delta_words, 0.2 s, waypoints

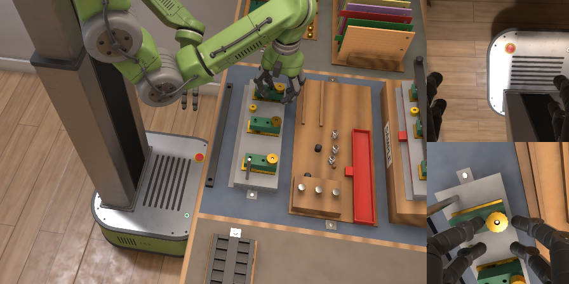R 154 801 694, 0 100 -1, 91 0 -42, 31, tips 18 -24 147, 18 24 146, -18 23 146, -18 -23 147. L -74 1090 955, 0 100 0, -16 0 -99, 126, tips 18 74 147, 18 -74 147, -18 -74 147, -18 74 147. Base. Camera 1692, -1 83 56, 100 1 0

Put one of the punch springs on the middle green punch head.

R right 3 up 18 near 1 close 8t500504500i500496500m500497500r500503500 L right 0 B500500500
